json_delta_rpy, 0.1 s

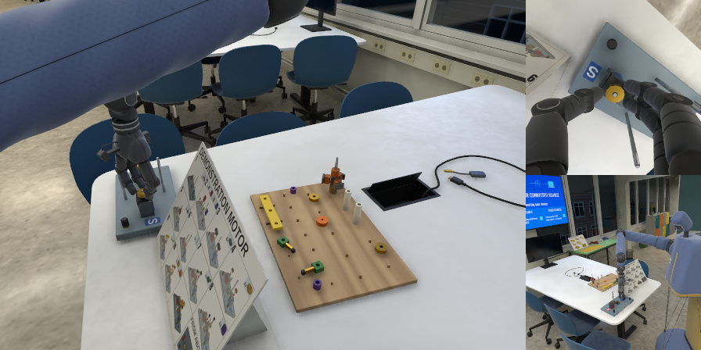R 606 -47 99, 1 1 -100, 16 99 1, 30, tips 0 -27 176, 15 25 178, -15 26 178. Base. Camera 123 -710 650, 71 43 -56, 51 -86 -1

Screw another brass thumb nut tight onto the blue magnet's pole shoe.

{"arm": {"position": {"x": 0.8, "y": 0.0, "z": -0.1}, "rotation": {"roll": -0.2, "pitch": -0.1, "yaw": 9.7}}}
